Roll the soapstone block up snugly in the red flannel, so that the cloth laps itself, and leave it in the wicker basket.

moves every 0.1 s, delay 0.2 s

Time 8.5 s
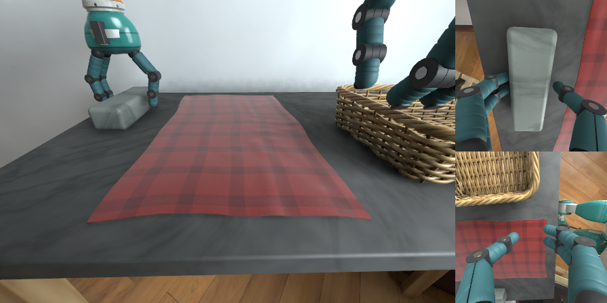C532 R534507293500600500499500400040t500471646i512528646m488528646e609460294 L452529349500600500600500498069t500545645i512458647m488458647e399467296 E500532

Lt500495500i500505500m500505500
Lt500495500i500505500m500505500
Lt500496500i500499500m500499500
hold
Lt500495499i500505499m500505499
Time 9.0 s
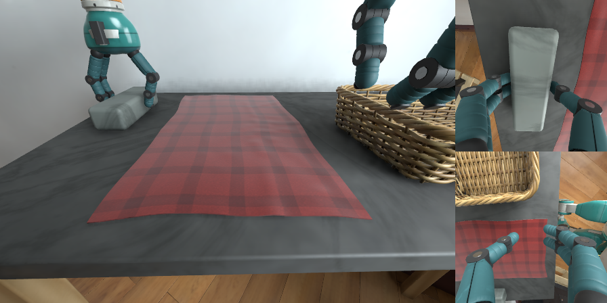C532 R534507293500600500499500400040t500471646i512528646m488528646e609460294 L452529349500600500600500498056t500536645i512463647m488463647e399467296 E500532

Lt500487497i500514498m500514498
Lt500479494i500521496m500521496
Lt500479494i500520496m500520496
Lt500478494i500520496m500520496
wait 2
L502483499
L505470498500499500500
L511468497501493500500
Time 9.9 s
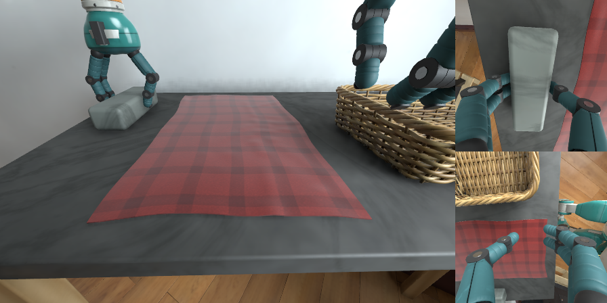C532 R534507293500600500499500400040t500471646i512528646m488528646e609460294 L452529349500600500600500498052t500534645i512464646m488464646e399467296 E500532

L515476493500487500500
L518485493500484500500
L518492493500482500500
L520496492500482499500
L521495492500482499500
